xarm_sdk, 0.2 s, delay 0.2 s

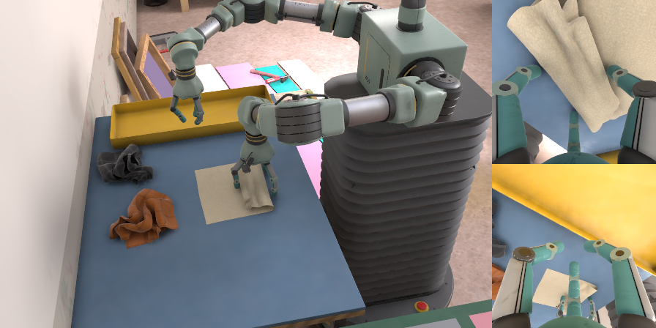R 615 -208 96, 0 0 -100, -100 0 0, 36, tips 0 -26 146, 22 13 147, -22 13 146. L 451 58 19, 0 0 -100, 100 0 0, 111, tips 0 63 147, 55 -32 147, -55 -32 147. Base. Camera 619 1151 961, -10 -78 -62, -98 16 -5
right.set_servo_cartesian([615.5, -208.4, 96.1, -179.8, 0.0, -90.0])
right.set_gripper_position(216)
right.move_thumb(0.0, -26.4, 146.3)
right.move_index(22.4, 12.7, 146.7)
right.move_middle(-22.5, 13.1, 146.5)
left.set_servo_cartesian([450.8, 58.4, 18.6, -179.8, -0.1, 90.1])
left.set_gripper_position(661)
left.move_thumb(0.0, 63.4, 146.8)
left.move_index(54.7, -31.8, 147.0)
left.move_middle(-54.7, -31.6, 146.7)
base.move(0.0, 0.0, 0.0)

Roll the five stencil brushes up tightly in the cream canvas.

right.set_gripper_position(218)
right.move_thumb(0.0, -26.6, 146.4)
right.move_index(22.7, 13.0, 146.8)
right.move_middle(-22.7, 13.4, 146.6)
left.set_servo_cartesian([451.9, 57.9, 22.7, -179.8, -0.1, 90.1])
left.set_gripper_position(590)
left.move_thumb(0.0, 57.4, 146.8)
left.move_index(48.8, -28.6, 146.9)
left.move_middle(-49.2, -28.2, 146.6)
base.move(0.1, 0.0, 0.0)
